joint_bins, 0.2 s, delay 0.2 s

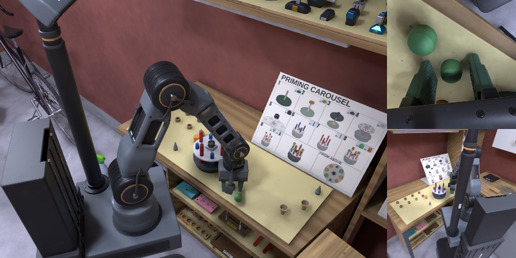R joints -6 18 131 0 32 -67, 393 36 25, -1 0 -100, -96 29 1, 46. Torso joints 531. Base. Camera 79 -675 922, 19 74 -64, 97 -26 -2

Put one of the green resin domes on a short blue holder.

128 128 128 128 128 128 37 128 128 128 128
